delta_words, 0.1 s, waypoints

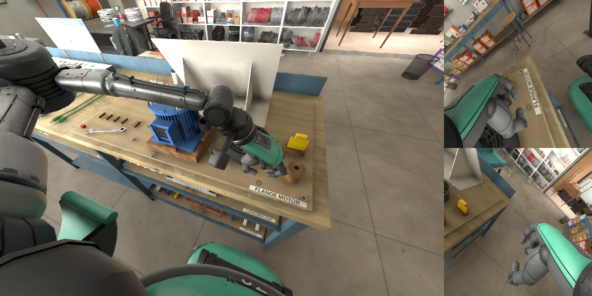R 422 138 100, 0 100 1, 19 -1 98, 24, tips 16 20 106, 17 74 107, 7 43 74, -10 40 66, -21 39 60. L 85 356 197, -1 100 0, -98 -1 20, 11, tips 18 -29 106, 18 -66 107, 7 -43 74, -10 -40 66, -22 -39 60. Base. Head 21 43. Camera 413, -4 77 63, 100 5 0

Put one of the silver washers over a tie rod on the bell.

R right 0 tipaway 0 close 1t500500500i499500500m500500500r500500499l500500499 L right 2 down 19 away 1 close 1t500500500i500501500m500500500r500500500l500500500 B500501500
